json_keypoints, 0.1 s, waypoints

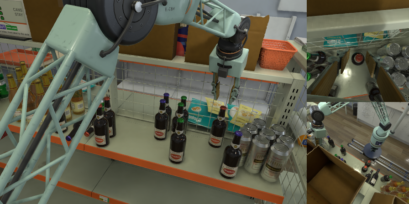R 599 -813 1242, 29 -28 -92, -71 -71 -1, 52. Base. Camera -146 -315 1668, 85 -20 -49, -21 -98 4
{"arm": {"points": [564.3, -779.9, 1352.4, 624.2, -787.9, 1242.7, 573.7, -838.5, 1242.1]}, "base": [0.0, 0.0, 0.000]}

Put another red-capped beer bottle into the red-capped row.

{"arm": {"points": [560.7, -785.9, 1348.9, 621.2, -795.3, 1239.7, 570.7, -846.0, 1239.5]}, "base": [0.3, 0.5, 0.000]}
